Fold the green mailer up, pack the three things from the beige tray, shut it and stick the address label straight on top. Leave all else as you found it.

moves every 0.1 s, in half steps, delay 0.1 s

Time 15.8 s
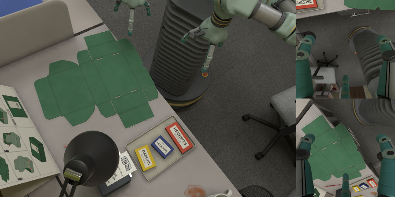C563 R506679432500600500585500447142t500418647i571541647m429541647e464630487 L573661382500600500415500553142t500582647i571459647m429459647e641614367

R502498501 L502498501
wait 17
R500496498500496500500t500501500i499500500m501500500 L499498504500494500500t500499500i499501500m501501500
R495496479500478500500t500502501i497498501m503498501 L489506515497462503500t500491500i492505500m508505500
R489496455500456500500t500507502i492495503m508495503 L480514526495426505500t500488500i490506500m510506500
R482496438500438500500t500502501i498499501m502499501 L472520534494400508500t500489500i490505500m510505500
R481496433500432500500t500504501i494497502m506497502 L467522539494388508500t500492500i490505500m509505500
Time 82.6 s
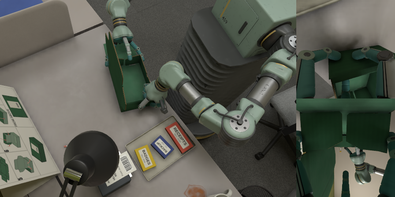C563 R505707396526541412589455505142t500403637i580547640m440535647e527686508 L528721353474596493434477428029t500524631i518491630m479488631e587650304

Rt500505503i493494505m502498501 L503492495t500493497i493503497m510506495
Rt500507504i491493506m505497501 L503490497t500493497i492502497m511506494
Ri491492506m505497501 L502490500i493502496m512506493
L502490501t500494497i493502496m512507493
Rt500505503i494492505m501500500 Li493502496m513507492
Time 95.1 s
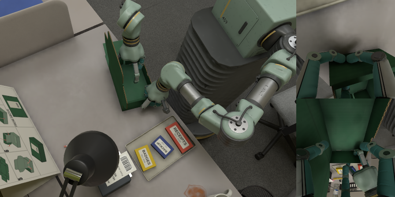C563 R510699375509597476597486482077t500449647i538522646m461523646e511647460 L530723353474596491437476426009t500511628i509496628m486492629e588652304

R510502460t500505499i496497494m505497494
R512502460504500501500t500505498i496498494m504498494
R512502460504500501500t500505497i496498494m504498494 Li490503492
R512502460t500506494i496498494m504498494
R510502460502500501500t500505494i496498495m504498494
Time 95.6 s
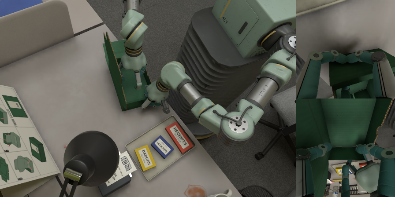C563 R513700367508597479598488482061t500457645i531518637m468518639e513646450 L530723353474596491437476426007t500511628i507499627m486492629e588652304

R510502460502500501500t500505494i496498498m504498496
R510502460503500503500t500504495i496498500m504498498
R510504460504498501500t500504495i496497500m504498499
R510504460504498501500t500503496i496497500m505497500
R511506462t500503497i495497500m504497500
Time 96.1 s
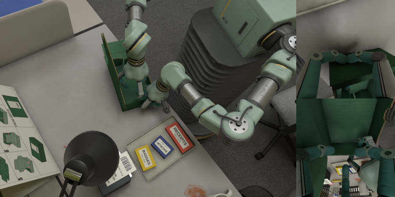C563 R515701358507598481598490482046t500466636i524514633m474515633e516645440 L530723353474596491438476426007t500511628i507499627m485492629e588652304

R510508465502500501500t500504499i495497500m504497500
R509510469502500501500i495497500m505497500
R507516478t500503500i495497500m505498500
R505518486t500506500i495497500m505498500
R503522495t500506500i495497500m505497500
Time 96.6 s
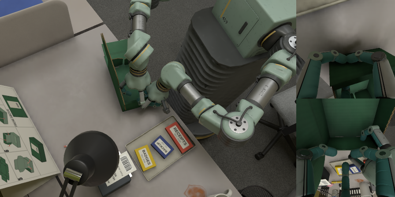C563 R516703351506598483598491482031t500471633i518510633m481511633e521645431 L530723353474596491438476426007t500511628i507499627m485492629e588652304

R502520501t500505500i495497500m504497500
Rt500505500i495497500m504497500
Rt500505500i495497500m505497500
Rt500505500i495497500m505497500
R500498502t500505499i495497499m505497499
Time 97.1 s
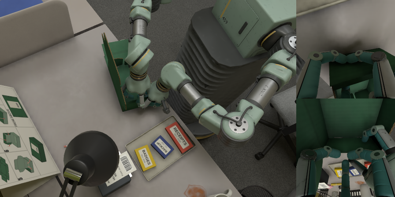C563 R517707350506598484598491482015t500480633i510506633m487507633e521647430 L530723353474596492438476426007t500511628i507499627m485492629e588652304

R500498502t500505499i495497499m505497499
Rt500505500m505498500
Rt500505500i497499500m504498500
Rt500505500m504498500
Rt500505500
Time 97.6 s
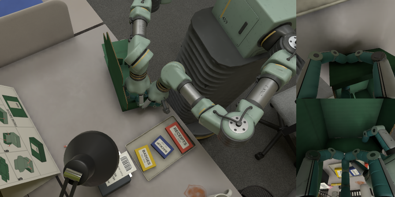C563 R516707350506598484598491482002t500488633i506503633m493504633e521648430 L530723353474596492438476426007t500511628i507499627m485492629e588652304

Rt500505500
R502498501t500506499
R504508501500498500500t500502498i495498496m505497496
R506520499500496500500t500502498i494497496m506496496
R506528500t500502498 L502502501
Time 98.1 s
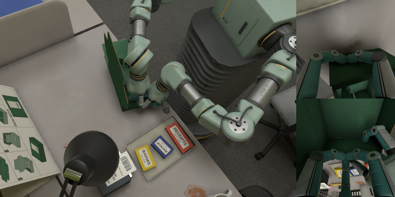C563 R517707350506598484598491482000t500492634i506504635m493504635e521648430 L530723353474596492438476426007t500511628i507499627m485492629e588652304

R504528501t500503498 L502504501
R503530503t500505497i492496495m509495494 L502506501
R503536503t500511493i485492488m516491486 L502508501i491502492
R502542501t500516488i479488480m522488478 L502504501t500496497i495500496m512506493
R502544501 L502500501t500503502i503495502m504502499
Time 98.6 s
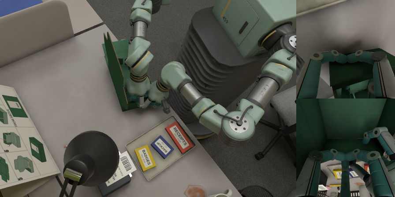C563 R517710350506598483598491484000t500492632i505503632m494503633e522650429 L530723353474596491438476426007t500511628i507499627m486492629e588652304

R502542501m522489481 Lt500507504i509492505m499499502
Rt500515490i479488482 Lt500508505i510491507m498498503
R500540502 Lt500507504i509492506m498497502
Lt500503501i504497502
Lt500501500i501499500
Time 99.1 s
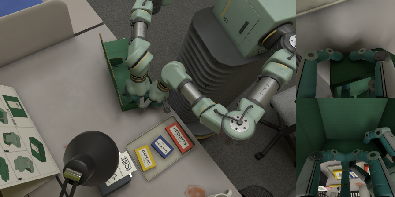C563 R517710350506598483598491484000t500493631i505503631m494502631e522650429 L530723353474596491437476426021t500519633i516491633m484491633e588653304

Lt500499499i499501499
Lt500499500
L498498499
L495500497m500501500
hold
hold
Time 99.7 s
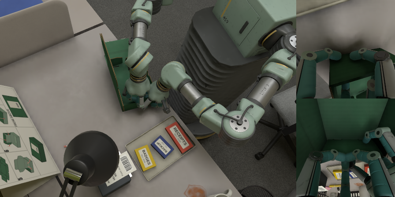C563 R517711350507598483598491484000t500493631i505503631m494502631e522650429 L530723353474596491437476426023t500519633i517490633m483490633e588652304

L498500500
hold
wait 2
R502512501t500514491i481489484m520489483 Lt500508500i506496500m494496500
R501484504t500507495i489494491m512494491 Lt500511500i509495500m491494500
R497456519502506500500t500496500i502501499m498502499 L502496500500498500500
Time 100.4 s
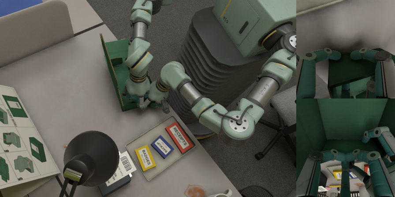C563 R517710350507598484598491484000t500493631i505503631m494502632e522650429 L529723353474596491437476426029t500523633i519489633m481489633e587653304

R491432544500512498500t500492501i508505501m493505501 L507490502500494500500
R483434581499522496500 L509484504
R474456610499528496500 L509482504
R468478626500534494500
R465488629500534494500t500496500i504502500m496502500
